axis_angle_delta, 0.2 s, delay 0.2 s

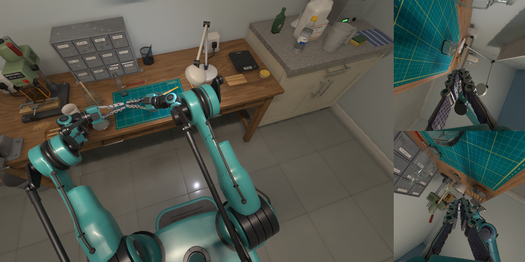R 735 136 119, 42 86 -27, -87 30 -40, 6. L 743 187 114, 29 -94 -18, 54 0 84, 7. Camera 42 -19 865, 49 -16 -86, -30 -95 0

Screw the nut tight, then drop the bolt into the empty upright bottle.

right position: 0.0 0.0 0.0; rotation: 0.42 0.86 -0.28 57.5; gripper: 0.0
left position: 0.0 0.0 0.0; rotation: 0.21 -0.07 -0.98 0.1; gripper: 0.0
